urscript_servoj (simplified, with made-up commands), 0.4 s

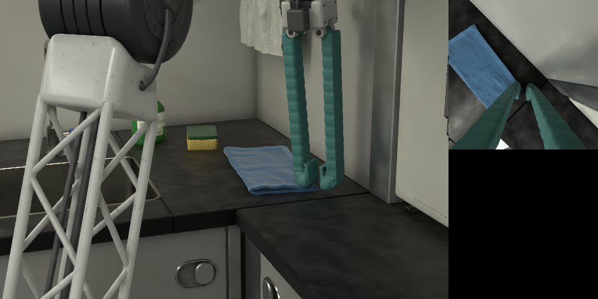R joints 19 16 72 -3 88 6, 782 -279 1118, 4 -7 -100, -43 -90 5, 18. Torso joints 174. Camera -492 -319 1527, 95 16 -28, 16 -99 -2
servoj([0.3395, 0.2762, 1.2613, -0.0558, 1.5438, 0.1063])
rq_move(231)
set_torso([0.174])

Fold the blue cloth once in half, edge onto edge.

servoj([0.3370, 0.2513, 1.2663, -0.0549, 1.5260, 0.0549])
rq_move(212)
